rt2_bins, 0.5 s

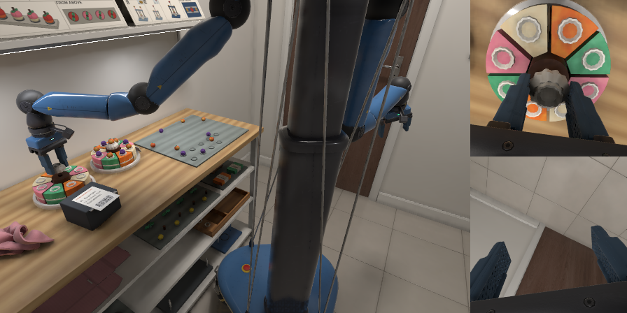R 281 -495 94, 21 -29 -93, 3 96 -29, 94. L 22 800 106, 0 0 -100, -92 39 0, 43. Base. Camera -778 236 603, 86 -4 -51, -4 -100 0

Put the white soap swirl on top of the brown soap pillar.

0 128 128 128 128 128 128 0 129 130 114 128 128 128 157 128 128 128
